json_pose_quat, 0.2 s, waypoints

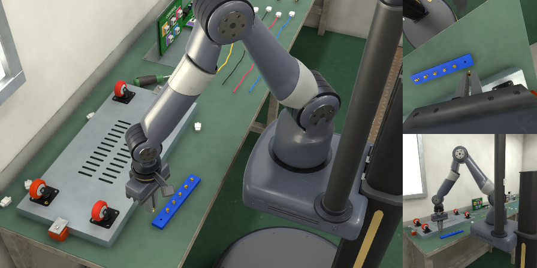R 359 276 31, 0 0 -100, 21 98 0, 8. Base. Camera -57 944 1049, 27 -66 -70, -92 -39 0
{"arm": {"position": [0.359, 0.276, 0.031], "rotation": [0.001, -0.104, -0.995, 0.001], "gripper": 0.008}, "base": [0.000, 0.000, 0.000]}

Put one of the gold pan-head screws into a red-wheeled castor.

{"arm": {"position": [0.399, 0.282, 0.058], "gripper": 0.000}}
